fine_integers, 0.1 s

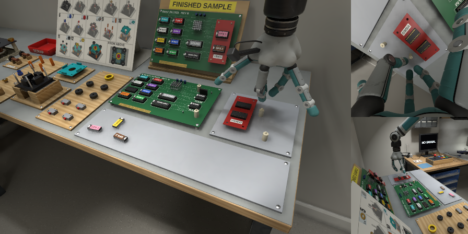R 729 -43 77, 0 0 -100, 99 16 0, 20, tips 0 -18 146, 112 -36 129, 11 15 147, -10 15 147, -113 -37 129. Camera 269 -257 406, 48 60 -64, 74 -67 -7
72924,-4250,7686,-20364,-23864,-7,2032,0,-1827,14611,11233,-3634,12924,1072,1468,14652,-1049,1465,14670,-11286,-3694,12909

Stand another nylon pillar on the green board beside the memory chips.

73623,-5059,7478,-20402,-23920,-24,2031,0,-1838,14612,11262,-3635,12900,1091,1439,14627,-1036,1430,14653,-11338,-3640,12944
